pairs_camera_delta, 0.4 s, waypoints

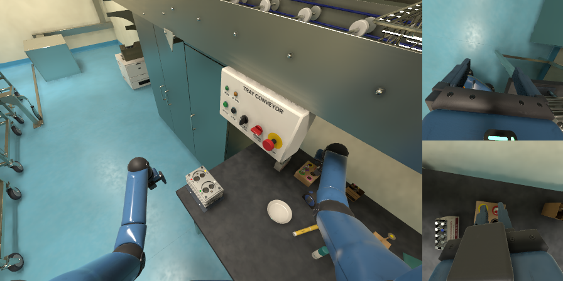R 561 111 938, 28 29 92, 84 40 -38, 25. L -277 228 899, 2 57 82, 81 -50 32, 94. Base. Camera 859, 0 -68 -73

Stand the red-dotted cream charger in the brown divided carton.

R: position x=+4 y=+10 z=+4 rotation rx=+0.0 ry=+0.3 rz=+0.3 | L: position x=+0 y=+0 z=+0 | base forward=+0 left=+0 turn_left=+0.0
